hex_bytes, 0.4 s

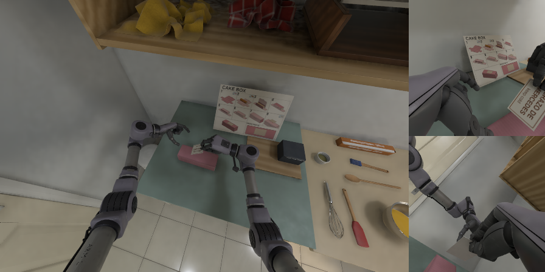R -5 607 319, -75 62 24, -59 -79 19, 0, tips 15 39 124, 21 49 125, 5 52 125, -12 43 56, -28 40 51. L -121 637 402, 59 79 -20, -51 16 -85, 52, tips 15 -1 124, 25 -92 125, 5 -44 74, -11 -40 66, -27 -37 60. Base. Head 0 57. Camera 787, 0 84 54, 100 0 0

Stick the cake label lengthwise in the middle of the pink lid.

7F67C88758117DE85FFFF8008008008008008008008008008008008008008008008077FB848800800800772800800800800800800800800800800800800800800800800800800800800
